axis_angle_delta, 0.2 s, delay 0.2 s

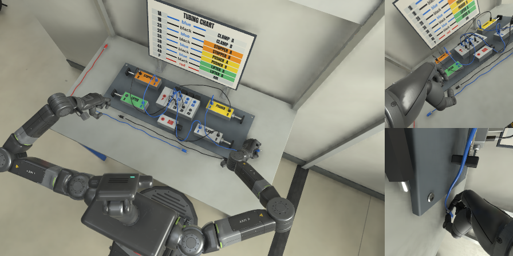R 550 -359 824, 26 -74 -62, 91 41 -10, 1, tips 18 35 106, 19 57 107, 7 45 63, -10 43 56, -22 41 51. L 357 361 1026, -3 -18 -98, -99 17 0, 13, tips 18 -27 107, 18 -66 108, 7 -43 74, -10 -40 66, -22 -40 59. Base. Camera 79 -202 2094, 33 15 -93, 42 -91 0

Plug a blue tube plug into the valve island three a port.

right position: -0.2 1.1 3.3; rotation: 0.93 0.35 -0.12 9.7; gripper: 0.0; thumb: 0.1 0.9 -0.4; index: 0.1 -0.8 -0.3; middle: 0.0 0.1 -0.1; ring: 0.0 0.0 0.0; little: 0.0 0.1 -0.1
left position: 0.1 0.0 0.0; gripper: 1.3; thumb: 0.0 -0.1 0.0; index: 0.0 0.0 0.0; middle: 0.0 0.0 -0.1; ring: 0.0 0.0 0.0; little: 0.0 0.0 0.0
base: 0.0 0.0 0.0
